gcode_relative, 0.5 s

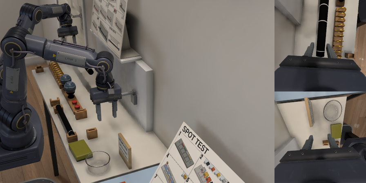R 392 -405 181, -1 0 -100, -100 -1 1, 50. L 459 464 135, 0 -46 -89, -100 -1 0, 43. Base. Camera 32 -1609 954, 33 82 -47, 92 -38 -2

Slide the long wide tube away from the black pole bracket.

T2 G91 G1 X0.0 Y2.0 Z-0.1 A0.1 B-0.4 C-0.3 S0.4
